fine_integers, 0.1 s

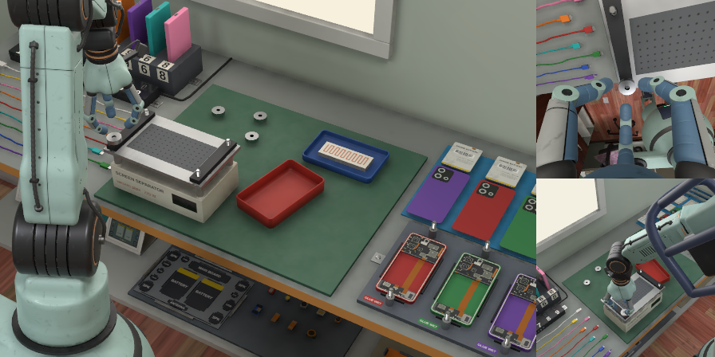R 319 190 172, 1 0 -100, -63 -78 -1, 39, tips 0 -28 146, 24 14 147, -24 14 146. Base. Camera -679 -787 1222, 63 40 -66, 52 -85 -2
31889,19038,17246,-29575,10473,-173,3932,0,-2767,14647,2394,1380,14667,-2379,1412,14626,0,0,0

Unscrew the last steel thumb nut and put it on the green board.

31089,19205,16670,-29219,11420,-171,3894,0,-2786,14652,2393,1391,14636,-2384,1423,14620,-5,-2,0
